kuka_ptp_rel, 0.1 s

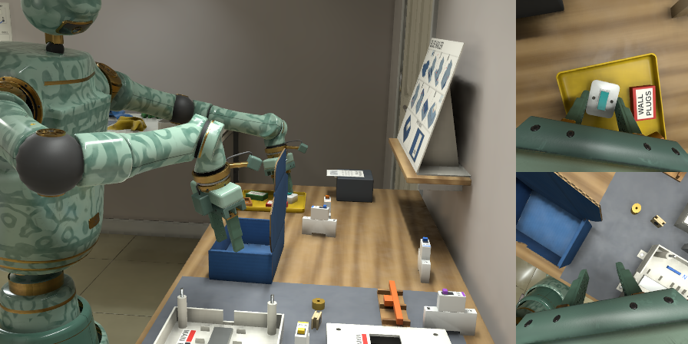R joints 92 51 -87 112 105 -89 45, 506 -193 131, 19 18 -97, 67 -74 -1, 50. L joints 63 60 -59 70 102 -81 5, 569 471 23, 22 -11 -97, -41 -91 1, 46. Torso joints 271. Base. Camera 679 -1213 533, -11 96 -25, 99 12 1

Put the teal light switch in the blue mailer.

L: PTP_REL {A1 0.09, A2 0.10, A3 0.00, A4 0.10, A5 0.11, A6 -0.22, A7 0.12}
L: GRIP(42.8)
